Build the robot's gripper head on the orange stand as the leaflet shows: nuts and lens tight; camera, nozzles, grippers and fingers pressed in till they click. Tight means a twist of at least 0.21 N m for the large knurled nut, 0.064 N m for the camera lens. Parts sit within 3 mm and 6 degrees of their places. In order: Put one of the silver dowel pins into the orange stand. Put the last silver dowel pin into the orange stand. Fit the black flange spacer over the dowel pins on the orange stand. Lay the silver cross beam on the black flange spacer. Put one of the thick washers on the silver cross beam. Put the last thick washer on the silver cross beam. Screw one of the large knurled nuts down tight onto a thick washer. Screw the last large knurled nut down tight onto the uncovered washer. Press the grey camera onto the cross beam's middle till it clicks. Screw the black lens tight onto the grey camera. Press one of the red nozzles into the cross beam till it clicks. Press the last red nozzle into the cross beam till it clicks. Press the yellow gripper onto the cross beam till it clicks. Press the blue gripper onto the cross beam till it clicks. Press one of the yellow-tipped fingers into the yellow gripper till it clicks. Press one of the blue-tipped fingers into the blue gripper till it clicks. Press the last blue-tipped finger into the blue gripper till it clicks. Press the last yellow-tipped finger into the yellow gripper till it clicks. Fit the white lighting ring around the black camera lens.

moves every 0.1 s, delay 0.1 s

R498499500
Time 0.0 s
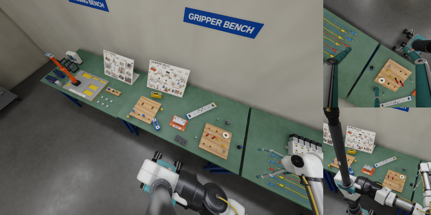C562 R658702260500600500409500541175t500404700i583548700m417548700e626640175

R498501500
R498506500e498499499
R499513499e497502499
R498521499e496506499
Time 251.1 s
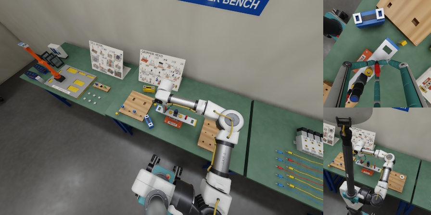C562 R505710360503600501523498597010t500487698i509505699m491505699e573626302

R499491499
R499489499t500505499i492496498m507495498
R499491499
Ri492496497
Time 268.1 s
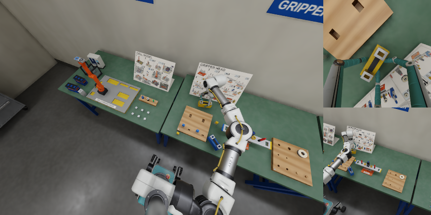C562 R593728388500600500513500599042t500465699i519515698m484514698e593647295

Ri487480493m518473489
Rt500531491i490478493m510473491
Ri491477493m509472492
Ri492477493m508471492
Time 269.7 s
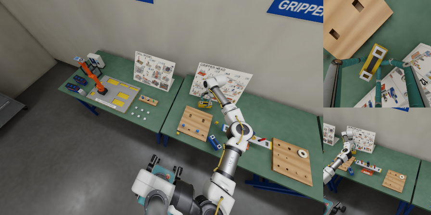C562 R593728387500600500513500599032t500461699i512509696m493510696e594647294

R504469492500494500500
R510463486500492500500
R516459480500490500500
R523457473500488500500e524479478
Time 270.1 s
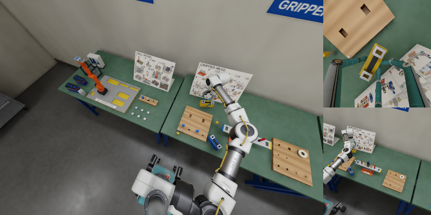C562 R595719385500600500508500600032t500461699i512509696m493510696e597642292

R528456467500486500500e528477472
R534456461499484500500
R539456456499482500500
R543457452499481500500
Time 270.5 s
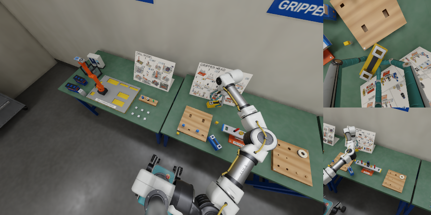C562 R605704375500600501491499600032t500461699i512509696m493510696e608634281

R546459449499481500500e530486457
R547462448499481500500e528489457
R548464447499482500500e524491457
R548467447499482500500e521493456
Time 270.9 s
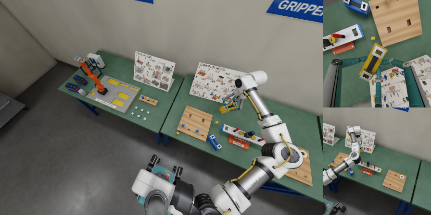C562 R622691358500600501468499595032t500461699i512509696m493510696e620629265

R549471446499481500500e519496457
R550474446499481500500e517499458
R550476445499481500500e515502460
R548480445499482499500t500538489i499478495m499474494e513504461
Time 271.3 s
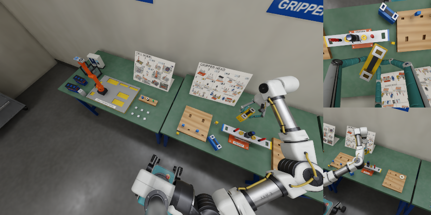C562 R640680339500600501447499585032t500461699i512509696m493510696e627627248

R547486447500483499500e512505464
R545491450499484499500e509507466
R542496452499485500500e507508469
R539501456499486499500e506509473
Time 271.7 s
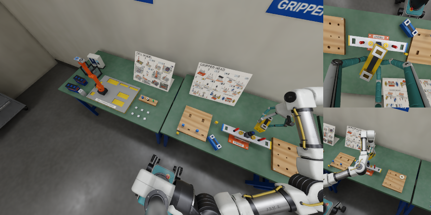C562 R658676320500600501430499571032t500461699i512509696m493510696e632629234

R536508460499486499500e506512477
R532514465499487499500e504513477
R527520469500488500500e505514482
R521525475500490500500e504514484
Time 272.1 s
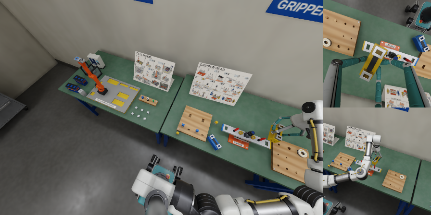C562 R670678307500600500419500559032t500461699i512509696m493510696e634632225

R516528481500491499500e503515485
R510528487499491499500e501511489
R505526491500492499500
R502524494500494500500
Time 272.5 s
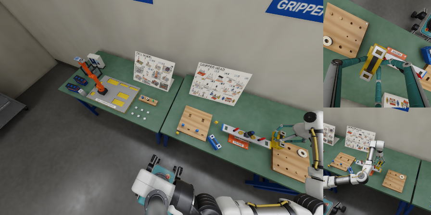C562 R679689299500600500412500547032t500461699i512509696m493510696e635637219

R500521497500496500500
R499518498500497499500
R498514499
R498509499
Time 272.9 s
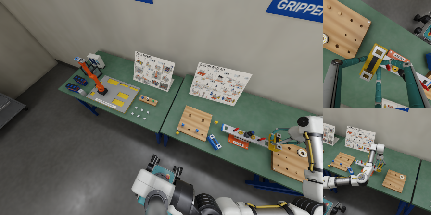C562 R680698297500600500409500541032t500461699i512509696m493510696e636640216

hold
hold
hold
hold
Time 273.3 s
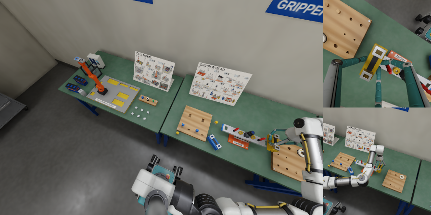C562 R680702297500600500409500541032t500461699i512509696m493510696e636641216

hold
hold
R497497500
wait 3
R497498500499501499500
R495499501498502499500
